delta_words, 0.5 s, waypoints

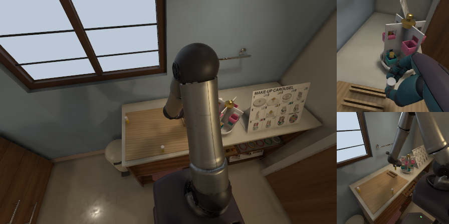R 135 666 517, 5 87 49, 100 -8 4, 14, tips 15 33 123, 24 62 125, 6 63 124, -10 42 58, -22 41 53. Base. Head -11 52. Camera 852, 0 79 61, 100 0 0

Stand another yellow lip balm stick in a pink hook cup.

R right 169 up 71 near 77 tipnear 6 cw 32 tipleft 3 close 14t500505499i500498499m500498499r500500500l500500500 B500500500 E501500
